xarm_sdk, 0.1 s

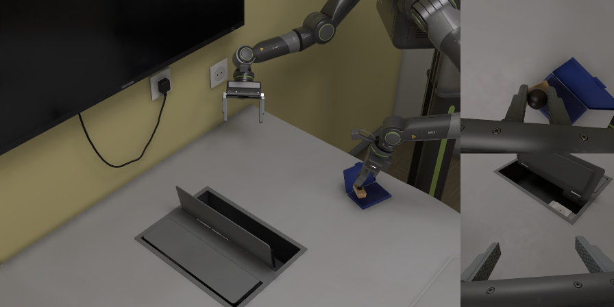R 607 179 271, 5 77 -64, 100 0 8, 105. L 268 425 213, 32 -12 -94, -37 -93 -1, 26. Camera 687 1870 1497, -2 -78 -63, -100 4 -2
right.set_servo_cartesian([607.3, 178.7, 270.9, 172.7, -49.8, 95.5])
right.set_gripper_position(814)
left.set_servo_cartesian([268.1, 425.2, 213.0, -179.6, -20.1, -21.9])
left.set_gripper_position(200)

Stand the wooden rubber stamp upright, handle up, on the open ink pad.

right.set_servo_cartesian([607.3, 178.6, 270.9, 172.7, -49.8, 95.5])
left.set_servo_cartesian([231.4, 403.3, 208.2, -180.2, -20.0, -28.2])
left.set_gripper_position(0)
